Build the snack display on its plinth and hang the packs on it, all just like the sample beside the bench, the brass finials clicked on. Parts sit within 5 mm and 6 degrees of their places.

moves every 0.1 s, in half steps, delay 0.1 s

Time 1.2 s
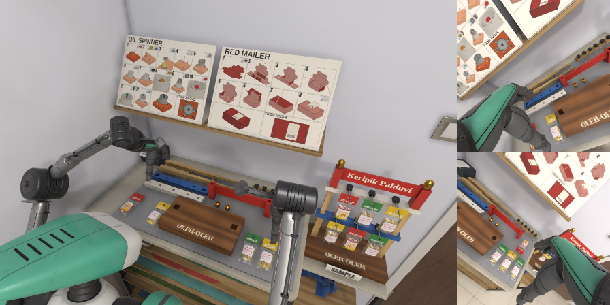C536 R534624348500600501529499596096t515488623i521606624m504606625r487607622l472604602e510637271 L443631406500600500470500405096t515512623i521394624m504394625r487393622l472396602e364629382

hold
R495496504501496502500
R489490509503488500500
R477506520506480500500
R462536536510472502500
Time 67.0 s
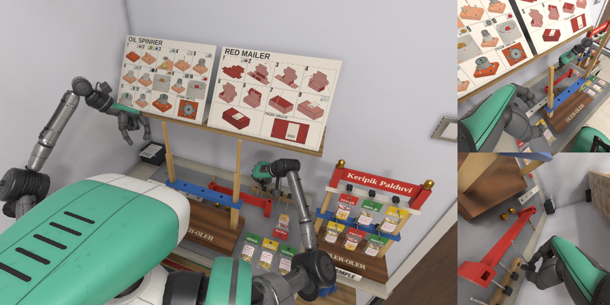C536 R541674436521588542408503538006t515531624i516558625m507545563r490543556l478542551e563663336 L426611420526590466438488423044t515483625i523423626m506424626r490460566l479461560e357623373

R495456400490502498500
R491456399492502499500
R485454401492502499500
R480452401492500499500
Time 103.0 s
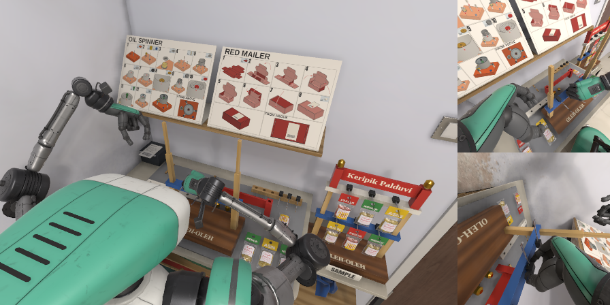C536 R479656408526571565408499538012t515527624i516563625m507545563r490542556l478541551e560657343 L426612421525591466438488423044t515483625i523423626m506424626r490460566l479461560e357623373

R485460465498502501500m500499508 L505560527508494506500
R487454464494504500500r500499506l500499503 L506582534508494506500
R504450468487512498500m500501504l500500502 L509596540508494506500
R523446469480520496500m500500502r500500504 L510598539507494505500
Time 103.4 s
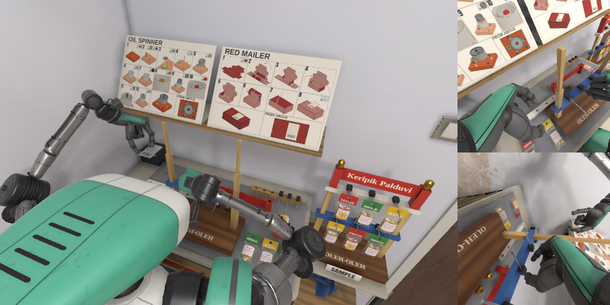C536 R476648400528573562409500540014t515526624i516567625m507543571r490540563l478539556e557654348 L427626427522593472442490419045t515483625i523423626m507423626r490460566l479461560e355628373

R542442463480520496500i500501500m500500502l501500502e497446518 L513596539505492503500e492532494
R557436456483518499500r500500502e526428490 L513596539505492503500
R568436451487514503500m499500502l500500502e554426458 L514594538504492502500
R576438450490508506500l500500502e556448443 L516594537504492502500
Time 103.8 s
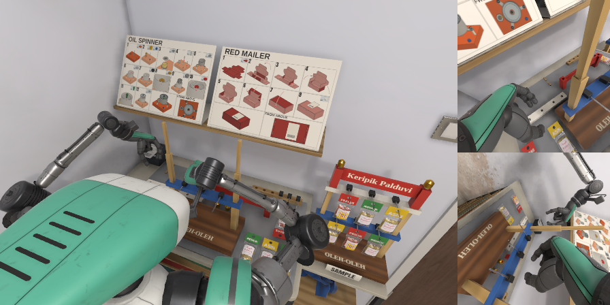C536 R486635391536580548415507552015t515526624i516568625m507543573r490540566l479539558e558642351 L429648436521595477447492416045t515483625i523423626m507423626r490460566l479461560e354636372

R581442456492504509500i499500500m500500501e551474434 L516594537504492499500
R583446462494502511500e549490428 L516596537504492499500
R590450469495498512500e548506421 L519598537506490498500
R597456477495494515500e544514414 L522598534505490496500
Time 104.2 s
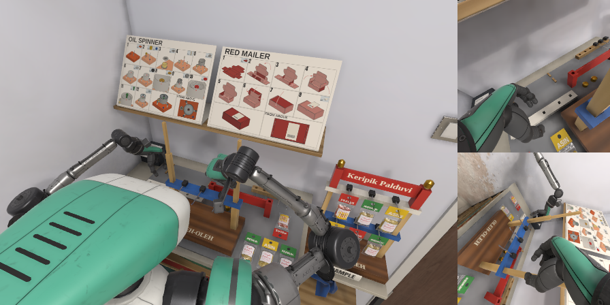C536 R503623381531585543416503554015t515526624i515568625m506543574r490540566l479539560e569635337 L433669445523595481452494413045t515483625i523423626m507423626r490460566l479461560e355644372

R603466490493490517500e537514409 L525594531505488496500
R604478507493488517500 L525590526506488495500
R602492528493484517500 L523570517506490495500
R595506547492484515500 L515550511505492496500
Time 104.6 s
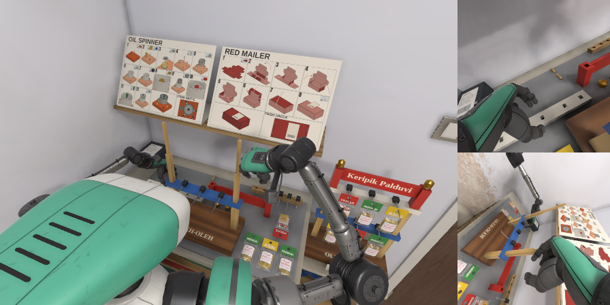C536 R525617381516589542412494547015t515526624i515569625m507543574r490540566l479539560e577638318 L438689451527595486459498409045t515483625i523423626m507423626r490460566l479461560e359652372

R581518565489484512500 L508524506
R565528571488484511500
R543528561490488506500 L500498500500498500500
R524520543491494502500
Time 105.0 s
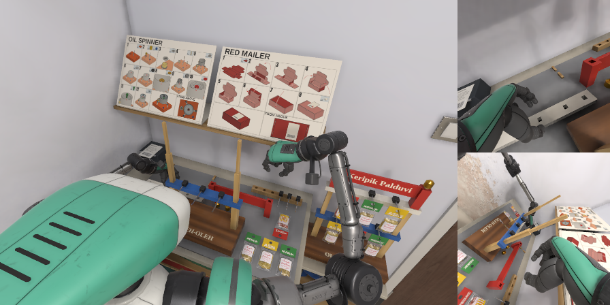C536 R541621394502593535407488536015t515526624i515569625m507543574r490540566l479539560e577642319 L440694452529595488461500408045t515483625i523423626m507423626r490460566l479461560e360655372

R508510522
hold
R499498498502500499500
hold
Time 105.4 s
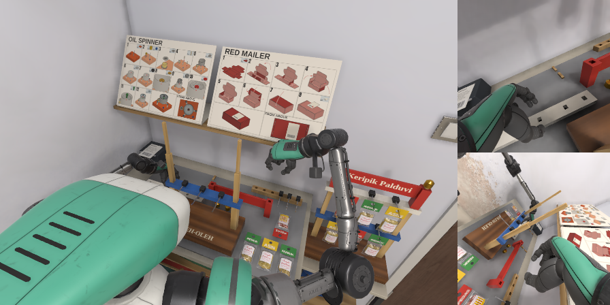C536 R543623398501594533407489534015t515526624i515569625m507543574r490540566l479539560e575643324 L440693452529595488462500408045t515483625i523423626m507423626r490460566l479461560e360655372

R500500500 L500502500
L498514501
L498526501
L497534500
